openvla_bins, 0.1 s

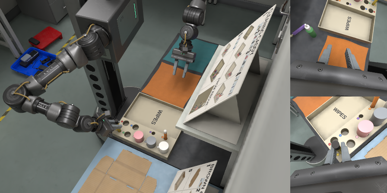R -129 136 1374, 65 9 76, 53 66 -53, 15. L 171 -114 1453, -20 93 31, -91 -29 31, 40. Base. Camera 1253, -8 -60 -80

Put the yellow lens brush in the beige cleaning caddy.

128 129 130 128 128 128 23 128 128 128 128 128 128 92 128 128 128
